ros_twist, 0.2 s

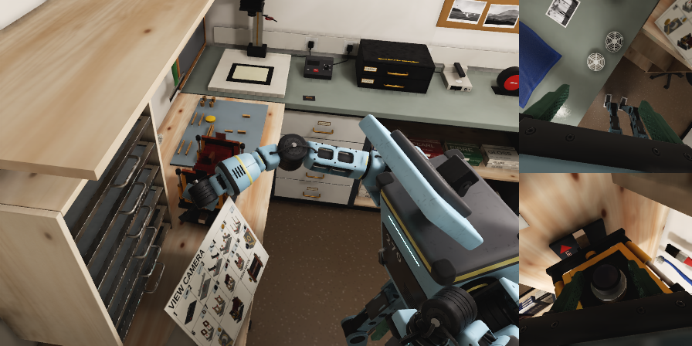R 648 -413 178, 5 -63 -77, 83 -40 38, 70. L 317 289 353, 26 0 -97, 0 -100 0, 110. Base. Camera 675 537 1175, -18 -71 -68, -98 22 3

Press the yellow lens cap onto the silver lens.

right_twist: {linear: {x: 0.000, y: 0.000, z: 0.000}, angular: {x: 0.00, y: 0.00, z: 0.00}}
right_gripper: {position: 0.070}
left_twist: {linear: {x: 0.000, y: 0.000, z: 0.000}, angular: {x: 0.00, y: 0.00, z: 0.00}}
left_gripper: {position: 0.110}
cmd_vel: {linear: {x: 0.000, y: 0.000}, angular: {z: 0.00}}
